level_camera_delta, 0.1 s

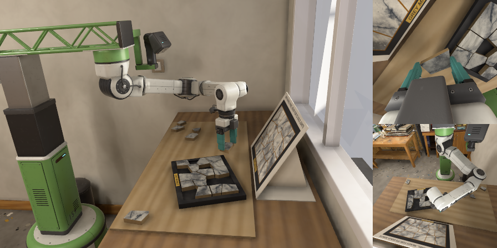R 138 522 1130, 0 100 1, -69 0 -72, 74. Base. Camera 605, -3 35 94, 100 7 0

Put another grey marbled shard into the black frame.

R491500436500479500490 B500500500
